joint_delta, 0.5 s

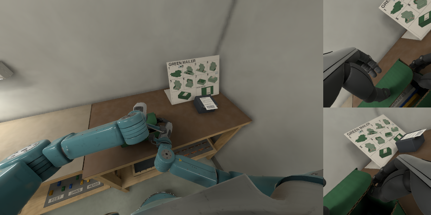R joints 11 15 -54 109 -58 -76 155, 472 -92 103, 87 37 -32, 39 -92 0, 2, tips 16 38 125, 22 55 126, 4 55 124. L joints 63 12 -79 117 8 -101 74, 453 -23 179, 27 1 -96, -95 14 -27, 39, tips 15 -20 125, 21 -74 125, 4 -74 125. Torso joints 350. Base. Head -16 47. Camera 130 -22 586, 66 -19 -73, -27 -96 0

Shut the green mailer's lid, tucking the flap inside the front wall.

R469576482570524546496535t500482499i498523498m500519501 L495494496496488490511501t500501500i500500500m500500500 B500500500 E500500
